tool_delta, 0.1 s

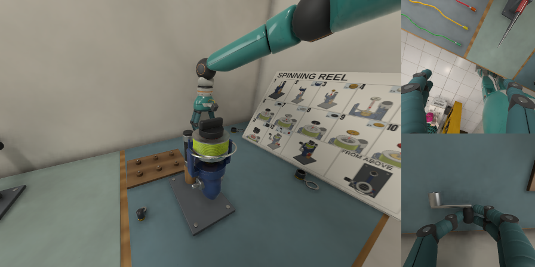R 11 235 517, -4 100 -2, -86 -4 -51, 14, tips 0 -16 144, 12 16 146, -12 15 146. L -369 -66 -212, 0 100 1, 62 0 78, 126, tips 0 75 145, 12 -74 147, -12 -74 147. Base. Head -46 26. Camera 273, 0 43 90, 100 0 0

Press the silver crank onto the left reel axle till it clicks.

R522539482500501481486t500513494i500490496m500490496 L500500500 B500500500
